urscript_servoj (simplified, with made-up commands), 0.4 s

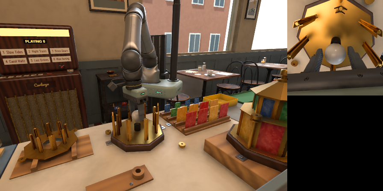R joints -10 42 13 90 -6 50 -131, 576 195 88, -3 6 -100, -44 -90 -4, 54. Torso joints 535. Base. Camera 1059 485 362, -84 -45 -32, -46 89 -2
servoj([-0.1678, 0.7265, 0.2244, 1.5768, -0.1077, 0.8642, -2.2782])
rq_move(129)
set_torso([0.535])
set_base([0.000, 0.000, 0.0000])

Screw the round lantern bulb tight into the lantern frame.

servoj([-0.2124, 0.7211, 0.1986, 1.5805, -0.1726, 0.8624, -2.2726])
set_base([0.000, 0.000, -0.0002])
